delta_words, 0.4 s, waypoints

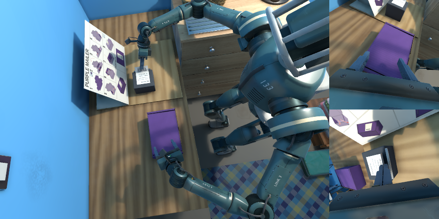R -178 923 611, -19 86 -48, -12 46 88, 0. L -49 920 157, -30 64 70, 92 1 39, 80. Base. Camera 1822, -5 94 35, 100 5 0

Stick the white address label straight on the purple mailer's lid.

R left 4 up 22 away 2 tipaway 0 close 1 L right 0 B500500500
